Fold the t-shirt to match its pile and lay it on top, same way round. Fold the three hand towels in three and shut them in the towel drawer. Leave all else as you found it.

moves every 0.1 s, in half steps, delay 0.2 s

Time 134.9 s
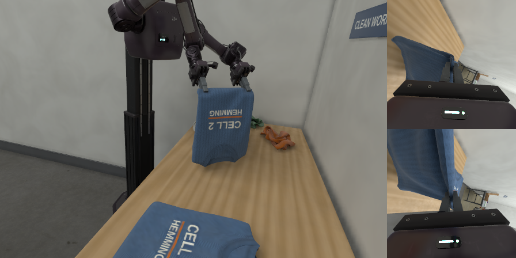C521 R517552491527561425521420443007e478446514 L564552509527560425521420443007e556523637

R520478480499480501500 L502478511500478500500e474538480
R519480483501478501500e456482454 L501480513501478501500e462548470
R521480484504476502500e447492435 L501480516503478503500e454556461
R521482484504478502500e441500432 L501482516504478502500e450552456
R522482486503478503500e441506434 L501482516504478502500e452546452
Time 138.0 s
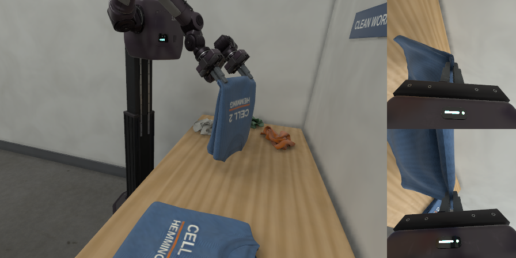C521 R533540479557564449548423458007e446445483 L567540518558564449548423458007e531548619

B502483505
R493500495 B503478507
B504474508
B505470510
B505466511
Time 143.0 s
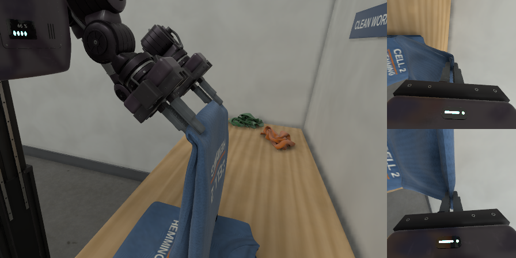C521 R504540347574564478562423483007e425445312 L518540396574564479562423483007e442548472

hold
R510498497e503516489 L511498495
R524498491e504532478 L526498490
R537500485e505538476 L540500486e525484499
R545502483e508540479 L545502483500502500500e524484497
R545502483e510540483 L547502482e527482494
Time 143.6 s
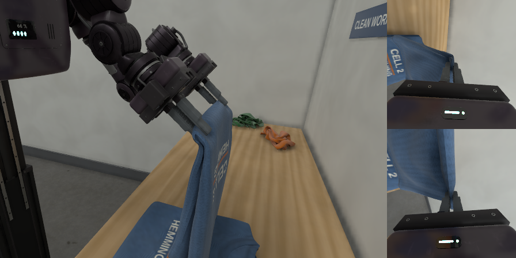C521 R508540345573564478562423483007e425448310 L522540395574564479562423483007e445547472

R543500483e511538487 L546500485e526482490
R542502486501502498500 L544500485e525482486
R540504486 L544502485500502500500e522484483
R540504486500500500500 L542504486e520486482
R542504486 L541506484e519486480
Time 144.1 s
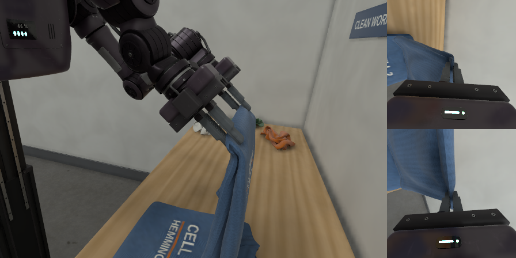C521 R522541340574564478561423482007e427457306 L536541390573564479562423482007e451543469

R540506486500500500500 L541508484
R538508487501500502500 L540508486499500502500
R538512487501500504500 L538512487
R538518487501500504500 L536518488501500504500
R537522489 L536524488
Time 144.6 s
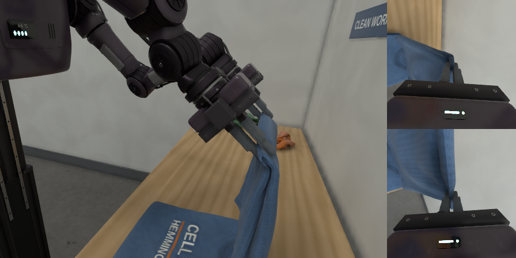C521 R534544336572565478563424481007e431460309 L549544385572566478563424481007e456539464

R534528488501500504500e522546512 L536526488501500504500
R534532488501500504500 L534532488501500504500
R533536486501500504500 L532534489501500504500
R530534489501498504500 L531534491501500504500
R527532492 L526530490
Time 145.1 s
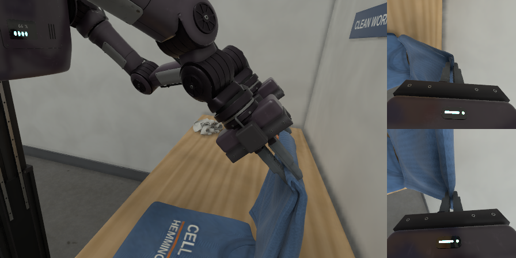C521 R545552332570568479565427480007e436469312 L560552381570569479566427480007e461534458

R519526494501500502500 L519526493499500502500e515478481
R513516496 L512518497
R504506499 L504508501
L498500501500500500500
hold
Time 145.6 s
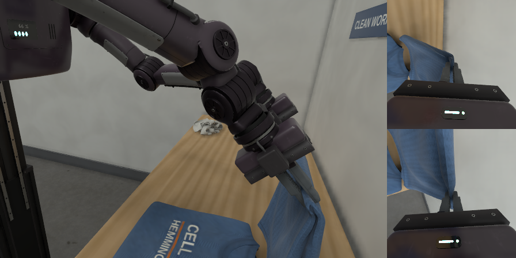C521 R552560330568570480567429480007e441477318 L567560379568570479567429480007e464530453

hold
R498498501
hold
hold
L497498503
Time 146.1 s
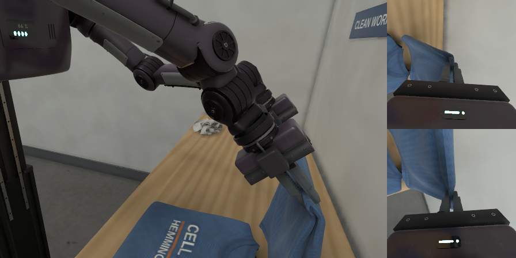C521 R552560330568570479567429479007e441477318 L566560379568570479567429480007e464530453

hold
hold
hold
hold
hold
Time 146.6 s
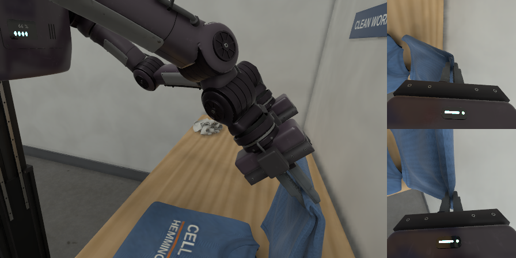C521 R552560330568570480567429480007e441477318 L566560379568570479567429480007e464530453

hold
hold
hold
hold
hold
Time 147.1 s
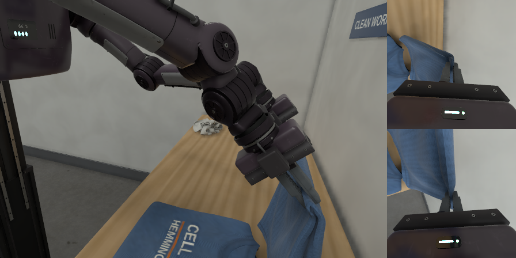C521 R552560330568570480567429479007e441477318 L567560379568570479567429480007e464530453

hold
hold
R485500504 L485500504
R471504508 L472504510
R461506509499500498500 L463508515499500498500
R456508513 L457508517499500496500
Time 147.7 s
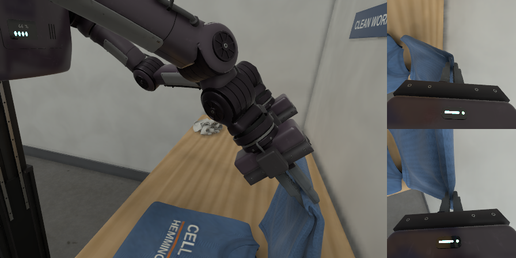C521 R551560331568570480567429480007e440477317 L566560379568570479567429480007e464531454

R454510515497500497500e493498490 L453512516
R454512515e496498493 L455514517499500496500
R456516513499500498500 L457516517
R456518513499500498500 L458518514499500498500
R458518512499500496500e488524481 L458518512497498497500e486506531
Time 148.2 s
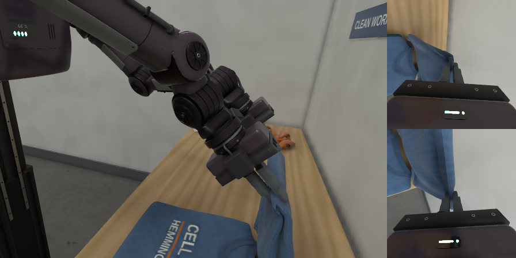C521 R540563334570568479566427480007e437475312 L554563383570568479565427480007e458538463

R458518512499500496500 L458518514499498496500
R458520512499500496500 L460520514499500496500
R460522514499500496500 L460524514499500496500
R460526514497500497500 L460524514499500496500
R460528512497500497500 L462526513499500496500
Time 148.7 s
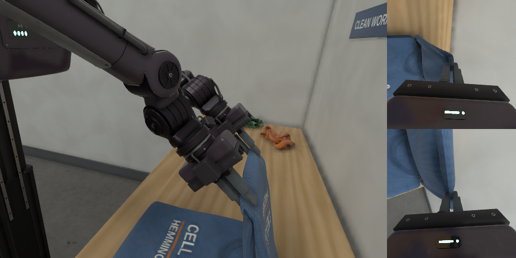C521 R528569337572566478563425480007e434479306 L543569387572566478563425481007e452541473

R462528511499500496500e494524493 L463528511499500496500
R463528511498500494500e493532490 L462530511499500496500
R462530511e494528495 L462528511498500494500
R462528511499498496500 L462528513498498494500
R462528511498498494500 L464528512499498496500
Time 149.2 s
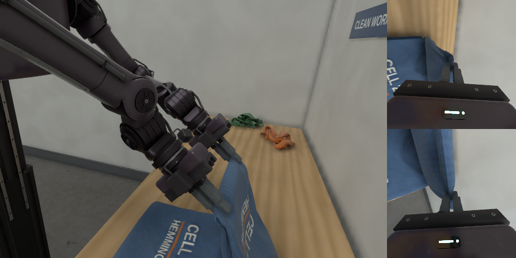C521 R518577341574563477560422482007e432484304 L533577390574563477560422481007e449541482

R462530513498500494500e498524501 L464530512497500497500e500494515
R462530513e497528497 L462530511497500497500
R463528511499500496500e499524502 L463528511498500494500
R463528509496500495500 L463528511
R462530511 L463528511499500496500
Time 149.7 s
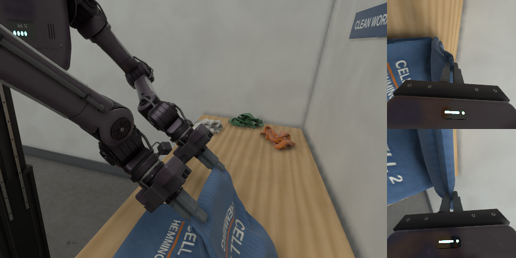C521 R508585344577560477557420482007e431490303 L523586393577560476557420483007e448539489

R464530512499498496500 L463530511498498494500
R466528512498498494500 L464532512498498494500
R465528510498500494500 L463530511499500496500
R463530511499500496500 L463530511499500496500
R463532511499500496500 L465530510498500494500e494506495
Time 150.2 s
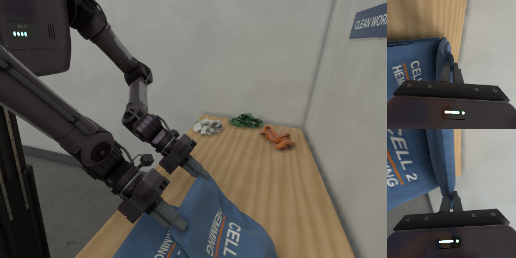C521 R499594346579556476554417484007e433493307 L513594396579556476554417484007e447539490

R463530511498500494500 L463530511498500494500e494506493
R465530514e493540506 L465528510
R465530514499500496500e469570486 L463530511499500496500
R462528507498500494500e461582488 L463528511498498494500
R462528507e465578500 L461528509
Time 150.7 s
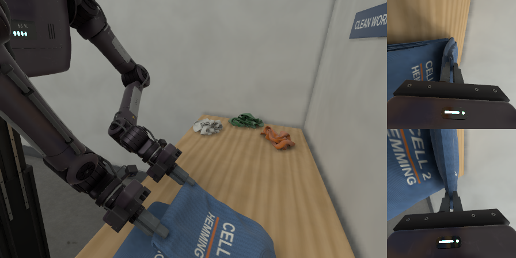C521 R489603350581553476551415485007e436500312 L504603399581553475551415484007e444541490

R463528509499500496500e469570509 L461528509499500496500
R463528511499500496500e474562518 L464528512
R462528513497498497500e477556521 L462530513
R462526511497498497500e477552521 L464528512499500498500
R462526511499500496500e475550522 L462528511499500496500
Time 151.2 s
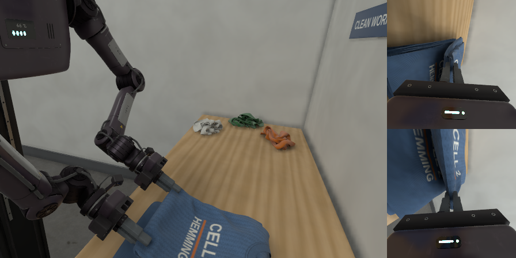C521 R480611352582551475548414485007e427520312 L494611401583550475548413485007e439545488

R462526511e474546524 L462528511
R462526511499500496500e475540522 L462526511
R466524512e477536521 L468522511499500498500
R472518510e479528514 L474520510
R479512506499500498500e481520507 L479514506
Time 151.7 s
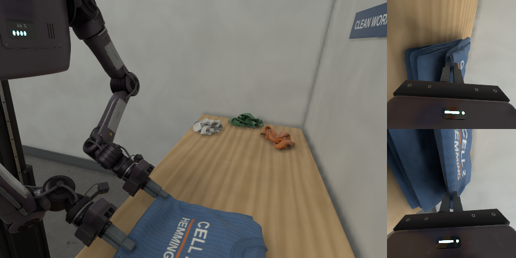C521 R470619355584548474546412486007e420533319 L484619405584548474546412486007e434548486

R488506503 L487506504
R494502502
hold
hold
hold
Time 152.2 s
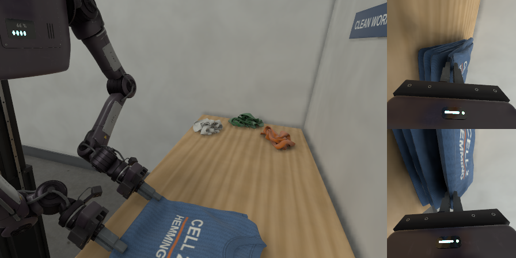C521 R465623357584547474545412486007e416538321 L480623406584548474546412486007e431549486

hold
R494502502 L494502502498500499500
R490504503499500498500e486512502 L492506502497500497500
R487506504e480516502 L490506501499498496500
R488506503499500498500e482514503 L488504501
R488506503e484512503 L488506501499500498500
R488506503499500498500e484512503 L490506503
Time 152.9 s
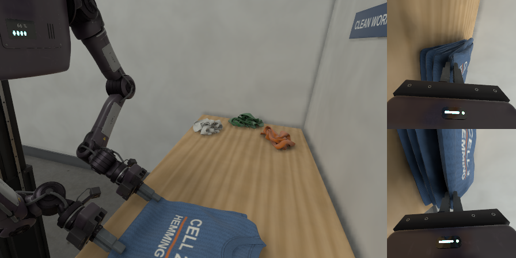C521 R464624357584547474545412486007e414540322 L479624406585546474544411487007e430550484

L492504502499500498500
hold
hold
hold
R496498501500500500517 L498498501500500500517
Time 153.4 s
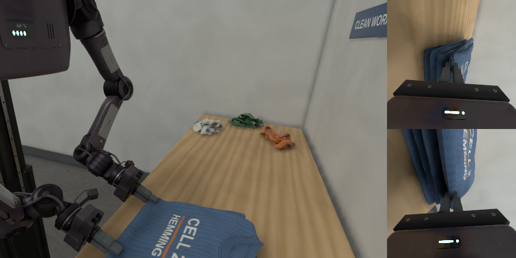C521 R462625358585546474544411486007e411542323 L477625407586545474543411487007e429551483

hold
hold
hold
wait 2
R500500500
hold
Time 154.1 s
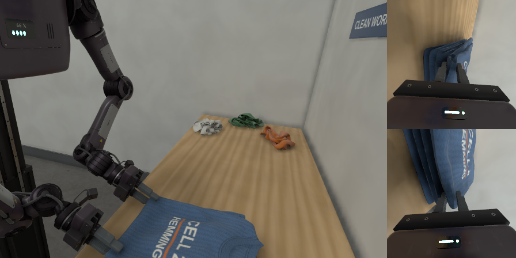C521 R462625358585546474544411486024e411542323 L477625407586545474543411487024e429551484

hold
R488502510502500499500e453520489 L490500503
R481500507500500500500e413534479 L481500506
R472498504e423528485 L471498508
R468496503e449516496 L467496509499500502500
R469496509e460512499 L468496511e481500514
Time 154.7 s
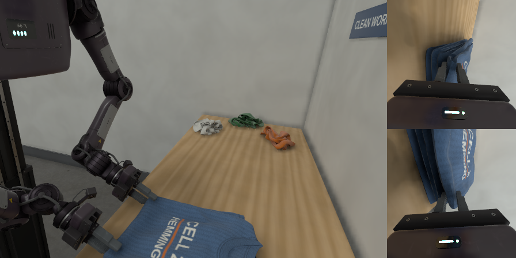C521 R460625359585546474544411486024e402546321 L475625407586545474543411487024e428551484

R471496508e459510495 L472496510501500504500e471502517
R473490506501498504500e465504487 L474490512504500505500e471500523
R471484502502500508500e470496482 L477484513502500506500e476496526
R473482501502500508500e472496481 L479480512502500506500e485492527
R477480500502500506500e474494483 L482478511502500506500e486492525
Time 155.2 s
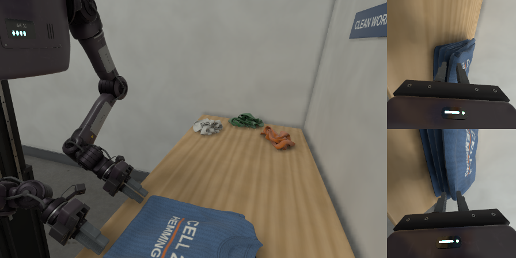C521 R452623360584548475546412486024e390549319 L467623410584548475546413486024e422551488

R483480499501500504500e479494485 L486482510502500506500e485492521
R487484499501500502500e485496490 L490486507501500504500e488494516
R492492500501500502500e492498494 L493492506
hold
hold
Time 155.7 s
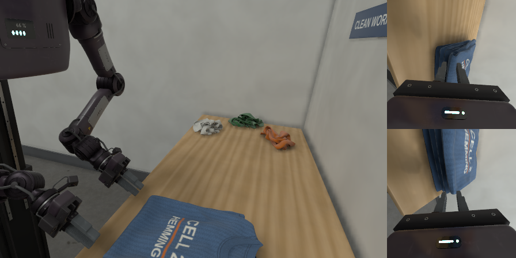C521 R447619360581553475550415485024e383548314 L463619413581553475551415485024e418549495

hold
hold
hold
L498500499
hold
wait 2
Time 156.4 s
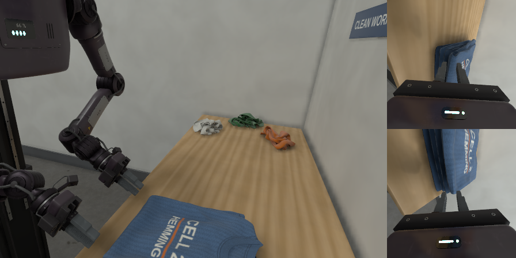C521 R447619360581553475551415485024e383548314 L463619413581553475551415485024e418549495

R511492488501500504490e493490481 L518490503501500504490
R526482474503500510500e487478462 L537482506503500510500
R539476462504500513500e484466451 L557476509504500513500
R550474456504500515500e488458445 L565472508505500517500
R552474456507500517500 L569472507505500517500
R552474458507500519500 L569476507505500517500
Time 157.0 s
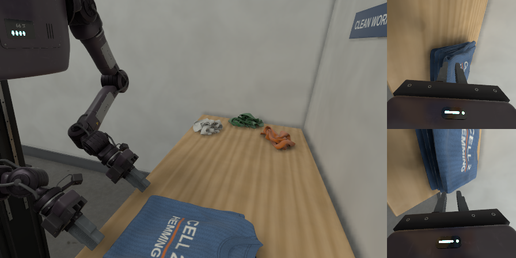C521 R453616355578558476556419483024e380543307 L471616414578558476556419483014e423546499

R553480460505498517500 L566482504505500517500
R555486461505498517500 L565486502505500517500
R556494463504500515500 L566492500504502515500e520488505
R558498464504500513500 L568496497504502513500
R563502465503498512500 L571500492503500512500e499520473
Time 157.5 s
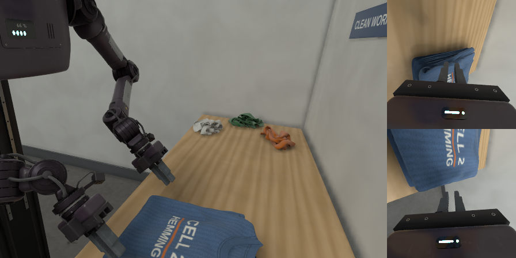C521 R468610343567571479568430479014e380532295 L490610415567572480569430480014e431539505

R569502464505498509500 L571504492503500510500e486536458
R571504465505500509500 L571506492503500510500e491538448
R572506467503500510500 L572506490503502510500
R575506466502500508500 L573506487502502508500
R574506468502498508500 L573506487502500508500
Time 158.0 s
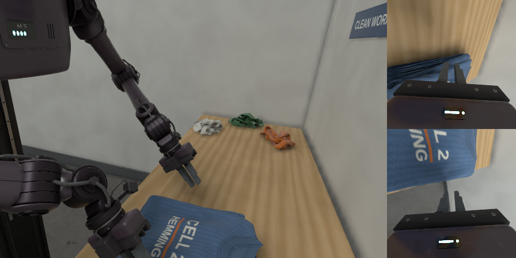C521 R487611333559578482575438477014e385533297 L511611413559579483575438478014e432544497

R570506469503498510500 L569506488502500508500
R566508470503500510500 L565508487502500508500e545496441
R559510475502500508500 L559510489502500508500e548490442
R552510479502500508500 L553510489500500508500e544488444
R544516481502500506500 L543516492500500508500
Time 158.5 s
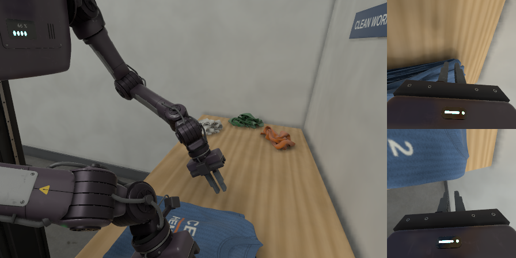C521 R508613323552584484580445476014e400536305 L531614410553584484580445476014e441547481

R539522484501500504500 L536522494
R530538487 L528538496502500501500
R522552491 L522552496
R513552494 L513550496
R507538496 L508538500
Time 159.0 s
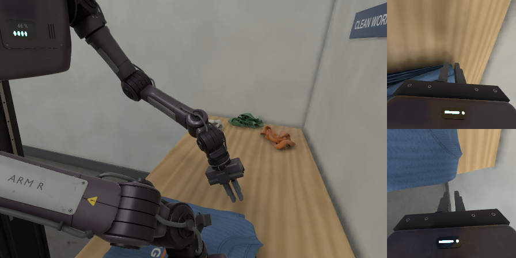C521 R521621318548587486583450475014e414535315 L544621407548587486583450475014e450544467

R501518498 L502520501
hold
hold
hold
hold
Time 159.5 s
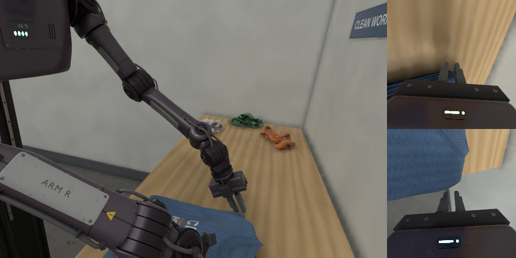C521 R524630317548586486583450475014e420535322 L547630406548587486583450475014e453542460

hold
hold
L499496502
hold
hold
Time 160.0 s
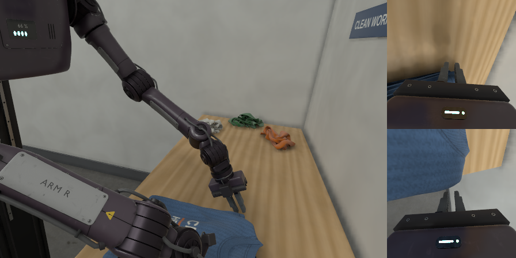C521 R524630317548586485583450475014e420535322 L547630407548587486583450475014e453542460

hold
R497498505 L495498497
R497498511 L493498492
R499496517 L490500488
R499498517 L490500486498502501500
R501498518 L489498484
R501496518 L489496484
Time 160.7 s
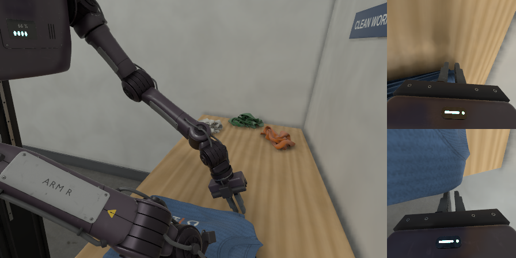C521 R524630319548586485583450475014e420535323 L546630405548587486583450475014e453542459

R503496518 L489498484
R501498518 L492498486
R501496516 L492496486
R501496516 L492496488
R502496514 L493498490
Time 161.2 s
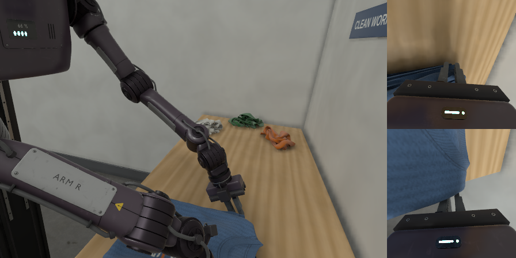C521 R525630324548586485583450475014e422536326 L544630401547587485583450475014e452542457

R499496513 L493496490
hold
hold
hold
hold
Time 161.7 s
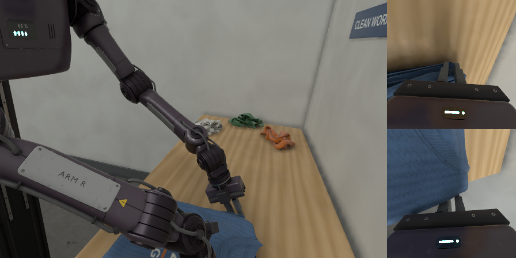C521 R526630325548586484583450475014e422535327 L544630399548587486583450475014e452542456

R493496492504498501500 L500494508498502499500
R486492473506500500500 L506490527e510494520
R481480462508508498500 L505478540502508499500
R477464471510514497500 L502460537508514498500
R474438481512518497500 L494436529510518497500
R468418490512520497500 L486418525511522495500
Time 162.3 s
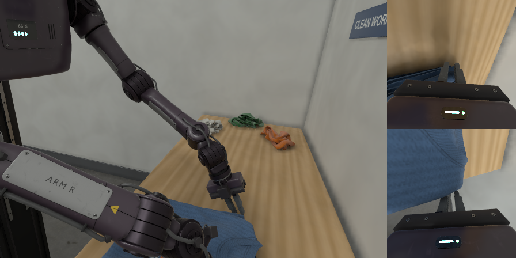C521 R524628320548587486582450471014e419536322 L545628404548586485582450472014e452542461

R465418494512522497500e459498460 L482420524511524495500
R465432494512524499500 L481432522512524497500
R469448492514526498500 L483448521514524498500
R471462492515528500500 L486462523515528500500e512484526
R469468492515530500500 L484468523515530500500e513482523
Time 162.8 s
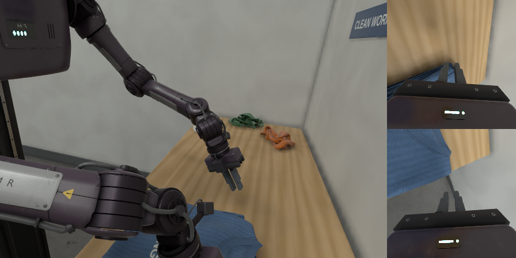C521 R516609317548587486573452451014e406537309 L542609411548586484572451451014e450542477

R467468493515530500500 L482468524515528500500e509484522
R465468494515528500500 L480468525515528500500
R467470493513528501500 L480468525515530500500
R467472493513530501500 L480472525515530500500
R467474495515530502500 L480474525515530500500
